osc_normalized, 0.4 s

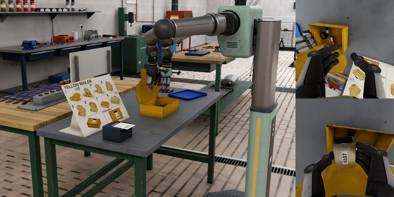R 525 -40 147, 0 0 -100, -22 97 0, 51, tips 0 -34 144, 23 34 146, 0 34 146, -23 34 146. L 489 210 226, 17 -37 -91, 3 93 -37, 30, tips 0 25 145, 23 -22 146, 0 -23 147, -23 -23 147. Base. Camera -503 2035 661, 48 -85 -24, -87 -49 0

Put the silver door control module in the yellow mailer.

[0.004, 0.338, -0.001, -0.006, 0.002, -0.053, 0.43, 0.000, 0.000, 0.000, 0.000, 0.000, 0.000, 0.000, 0.000, 0.000, 0.000, 0.000, 0.000, 0.000, 0.000, 0.000, 0.000, 0.000, 0.000, 0.53, 0.000, 0.000, 0.000, 0.000, 0.000, 0.000, 0.000, 0.000, 0.000, 0.000, 0.000, 0.000, 0.000, 0.000, 0.000]
